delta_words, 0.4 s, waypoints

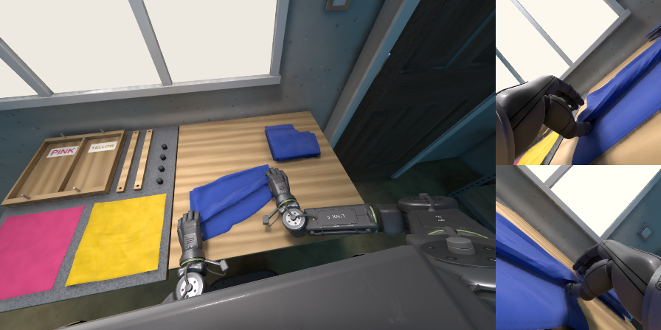R 79 576 350, -17 72 67, -18 -69 70, 25, tips 12 21 104, 18 58 105, 4 58 105, -10 58 102, -23 60 92. L -163 575 195, -17 72 67, 18 70 -70, 30, tips 11 -15 104, 18 -57 105, 3 -58 106, -10 -58 102, -24 -59 92. Base. Head -11 54. Camera 606, 0 81 59, 100 0 0

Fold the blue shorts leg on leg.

R up 5 near 4 open 10t501495500i500504500m500504500r500506500l500505500 L right 1 up 5 near 5 open 15t501509500i500493500m500495500r500493500l500493500 B500500500
